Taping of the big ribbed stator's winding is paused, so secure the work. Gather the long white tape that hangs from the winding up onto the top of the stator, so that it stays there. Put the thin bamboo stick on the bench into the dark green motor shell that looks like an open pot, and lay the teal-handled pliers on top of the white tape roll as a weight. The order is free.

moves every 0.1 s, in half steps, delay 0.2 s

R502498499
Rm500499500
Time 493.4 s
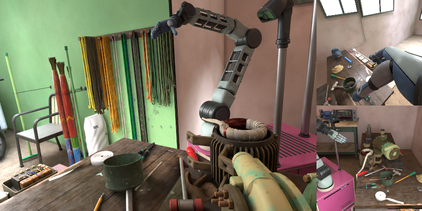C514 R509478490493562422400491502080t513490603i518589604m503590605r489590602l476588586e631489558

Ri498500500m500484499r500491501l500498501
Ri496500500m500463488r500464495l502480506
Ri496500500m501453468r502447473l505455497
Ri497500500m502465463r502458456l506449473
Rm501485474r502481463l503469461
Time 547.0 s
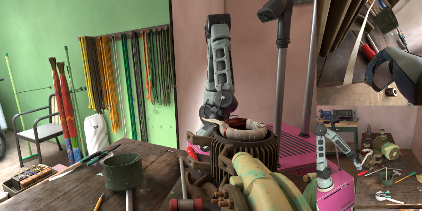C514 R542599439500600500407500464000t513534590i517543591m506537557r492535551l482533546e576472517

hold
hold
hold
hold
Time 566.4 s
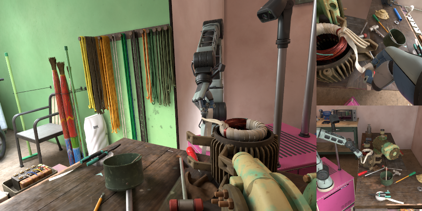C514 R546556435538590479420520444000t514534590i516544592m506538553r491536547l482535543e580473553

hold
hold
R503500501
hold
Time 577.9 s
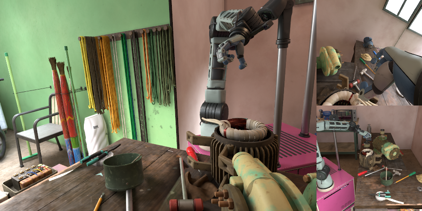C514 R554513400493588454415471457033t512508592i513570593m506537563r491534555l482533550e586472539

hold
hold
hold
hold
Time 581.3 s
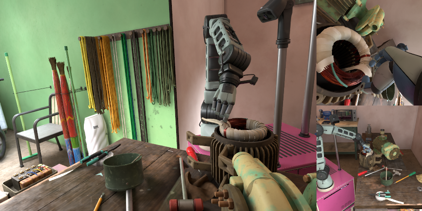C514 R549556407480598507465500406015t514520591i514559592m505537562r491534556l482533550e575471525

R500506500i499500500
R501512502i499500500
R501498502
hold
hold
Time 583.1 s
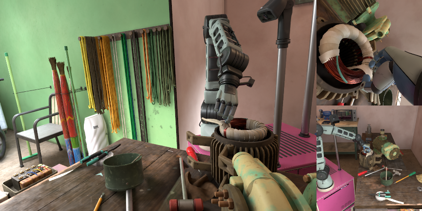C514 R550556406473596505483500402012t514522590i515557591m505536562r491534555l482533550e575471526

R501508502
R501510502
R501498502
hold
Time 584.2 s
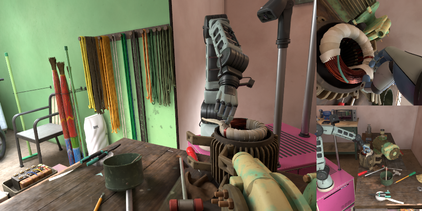C514 R550557406473596505483500402012t514522590i515558591m505536562r491534555l482533550e575471525

R502502499512502497500
hold
hold
Rt501503500i500497500
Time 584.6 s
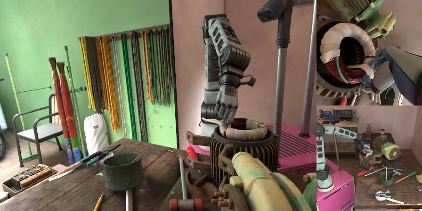C514 R550557406475596513481508402012t514522590i515558591m505536562r491534555l482533550e574472523

Rt501505500i500495500
hold
Ri500501500
Ri500501500
hold
R500498500t500498500i500498499
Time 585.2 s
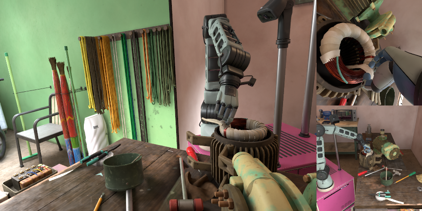C514 R550557406475596513481508402007t514527590i514556592m505536562r491534555l482533550e574472522

Rt501501499i501494498m500500499r500500499l501500499
Rt500505498i501492497m500500497r500500497l501500498
R501500502t500504499i501493498
Rt500503499m500500497l501500498
Rt500503499i501492497m500500497r500500498l501500498
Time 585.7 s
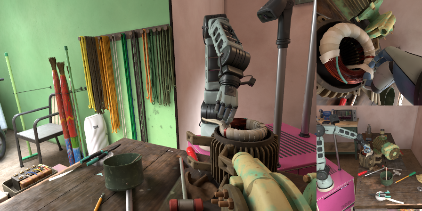C514 R550557406475596513481508402005t515528589i515555591m505536561r491534554l482533549e573472522

Rt501503498i502491496r500500498
Rt501503499m500500497r500500498l500500498
Ri502490496r500500498l500500498
Rt500502500m500500498r500500498
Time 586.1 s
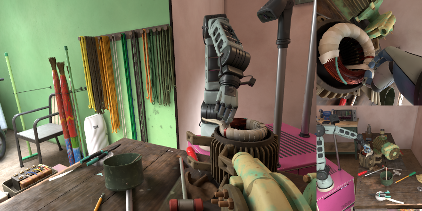C514 R549557406475596513481508402001t515532588i515554591m505536557r492534551l483533547e573472522

Rm500500498r500501498l500501498
Rm500501498r500501498
hold
Rt500499500i501491497m500501499r500501499l500501499
Rt500499501i501492498
R501498502i501492497
R502498503t500503499i502488495m500500501r500501500
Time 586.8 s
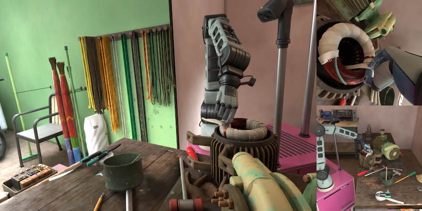C514 R549557406475596513481508402000t515534587i515553592m505538553r492535548l482534543e573472522

R502498506t501506497i503486493
R503496508t501506497m501500500
R504498507i502485492m500500499r499501499
Rt500503499i499489494
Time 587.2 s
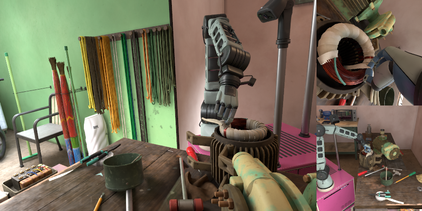C514 R549557405475596513481508402000t516537586i517552592m505538554r492536548l482535543e573472522

Rt500502501i498493497
Rt500499502i498496498
Rt500500502
Ri500495498
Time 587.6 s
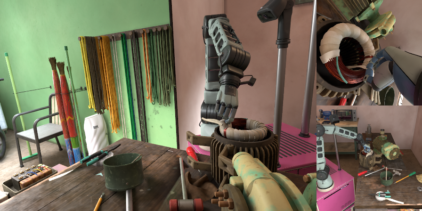C514 R550557406475596513481508402000t515536587i516547591m505538553r491537547l482535543e574472523

Rt501502500
hold
Rt501503499
Ri501495497
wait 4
R501494502
R501488502
R501484502
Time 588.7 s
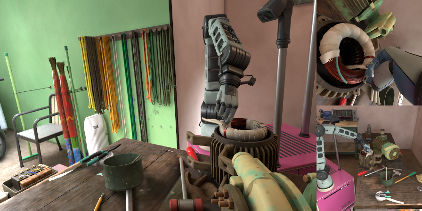C514 R550557406475596513481508402000t515534589i516546592m505538553r491537547l482535543e574472522

R500484500
R502482499
R502482499
R503488501
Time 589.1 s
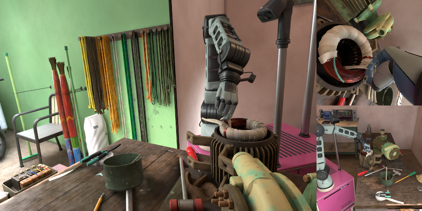C514 R550554406475596513481508402000t515534589i516546592m505538553r491537547l482535543e574471524

R501494502
hold
hold
hold
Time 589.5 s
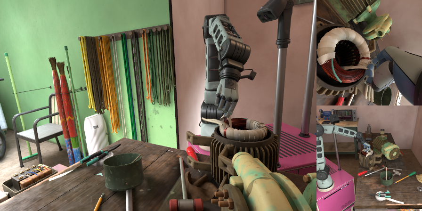C514 R550552406475596513481508402000t515534589i516546592m505538553r491537547l482535543e574471524

hold
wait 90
R501500502497508499500
R499500503492514496500
R501498504490520492500
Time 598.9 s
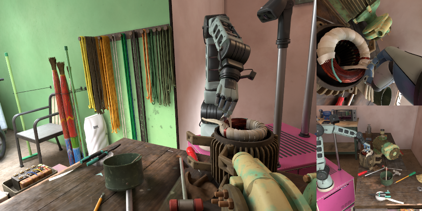C514 R550552406475596513481508402000t515534589i516546592m505538553r491537547l482535543e574471524

R500498507489524491500
R500498507487526492500
R500498507487526492500
R500498507487526492500
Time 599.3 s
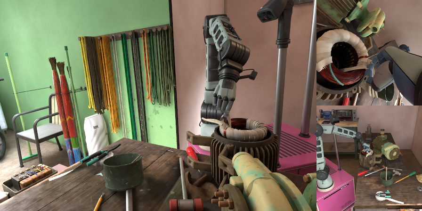C514 R549552407483598509466502406000t515534589i516546592m505538552r491537547l482535543e575471526

R499500506487526492500
R499500506484526491500
R500498507486526490500
R501498509487526492500
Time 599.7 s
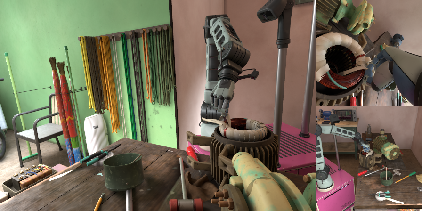C514 R549552408489599503450497414000t515534589i516546592m505538553r491537547l482535543e577471528

R500500507487526492500
R498500508487526492500
R500498510487526492500
R501498509487526492500
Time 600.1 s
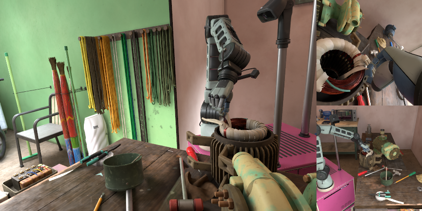C514 R549552409497600492432492427000t515534589i516546592m505538553r491537547l482535543e578471530

R501498509486526490500
R500498510486526490500
R501500512487526492500
R501500509488522493500
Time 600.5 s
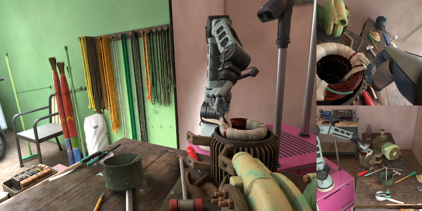C514 R549552411501598482418491443000t515534589i516546592m505538553r491537547l482535543e580471532

R502498506491518494500
R501498504
hold
hold
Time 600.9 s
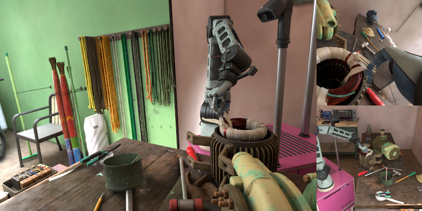C514 R549552412503597475410492457000t515534589i516546592m505538553r491537547l482535543e581471534

hold
R502498506
R502498511
R503498512t501504499
R502498499t501506498i502493496
Ri502492495
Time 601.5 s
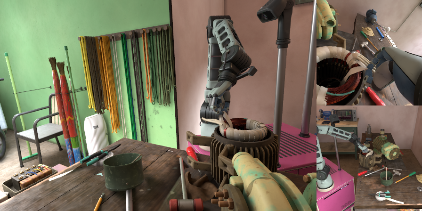C514 R549553413503597475410492457000t515534589i516546592m505538553r491537547l482535543e582471534

Ri501491495
hold
Rt500506497
hold
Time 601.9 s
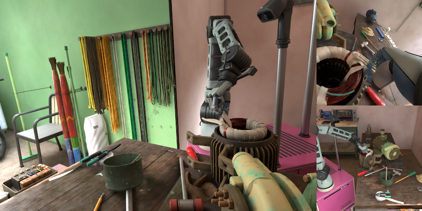C514 R549552413503597475410492457000t515535589i517546592m505538553r491537547l482535543e582471534

hold
R501498502496498505500t501504498i501493496
R501500502491494508500
R501500502489490512500
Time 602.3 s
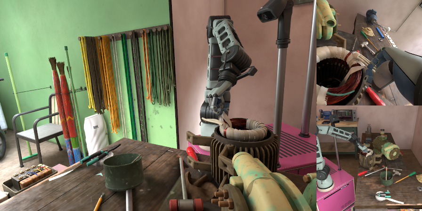C514 R549553413503597475410492457000t514535589i515546593m505538553r491537547l482535543e582471534

R500502500487488516500
R501504502485486517500
R501504502485486517500
R499504503485486517500
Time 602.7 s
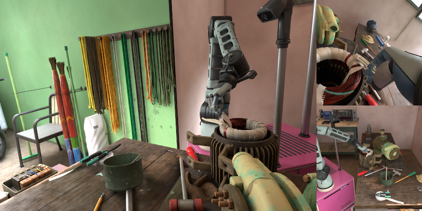C514 R549553412495594466416478451000t515535589i515546593m505538553r491537547l482535543e584472536

R499508503487486516500
R502508503487486516500
R502510503485486517500
R501510504485488517500
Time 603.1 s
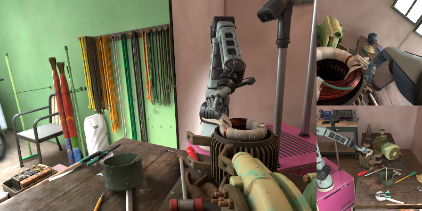C514 R548555413488589456425463446000t515535589i515546593m505538552r491537547l482535543e588472538

R501510504487488516500
R502508503487488513500
R502508503490490509500
R501504502494494506500
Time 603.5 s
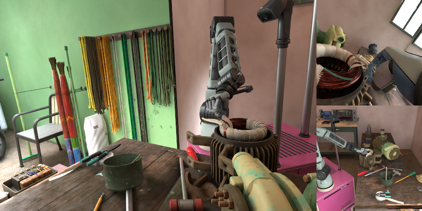C514 R548557413482582445436448444000t515535589i515546593m505538552r491537547l482535543e587472538

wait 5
Rt500503499i501495497m500500501r500499500
Rt500498500i500500498m500500503r500498503l500500502
Rt500492501i499506499m500499507r500498506l501498506
Rt500490501i499508499m500499508r500498507l500499504
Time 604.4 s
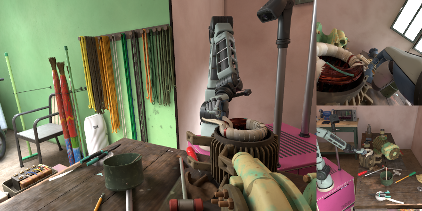C514 R548557413482579442440444443000t514535589i515546593m505538553r491536547l482535543e586472537

hold
Rl500500501
Rm500500502r500500502
Rm500500501l500500501
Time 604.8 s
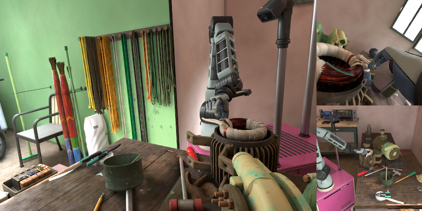C514 R548557413482579442440444443006t514526590i515553591m505536561r491533554l482533547e586472537

Rl500500501
Rl500500501
hold
Rl501500501
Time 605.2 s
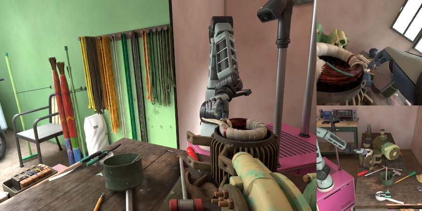C514 R548557413482579442440444443008t514525590i515554591m505536562r491533556l482533548e586472537

hold
hold
hold
hold
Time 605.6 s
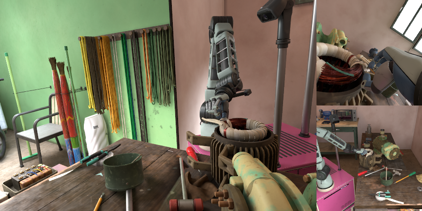C514 R548557413482579442440444443008t514525590i515554591m505536562r491533556l482533550e586472537

hold
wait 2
R502496499507498500500
R502490499514496500500
R503484498520492501500
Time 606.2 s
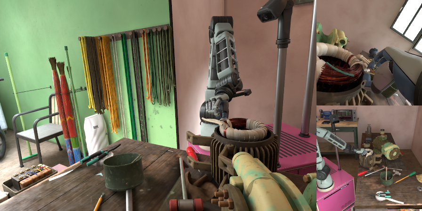C514 R548557413482579442440444443008t514525590i515554591m505536562r491533556l482533550e586472537

R503482498524490503500
R505484497526488502500
R506486494524488500500
R505488489520490501500
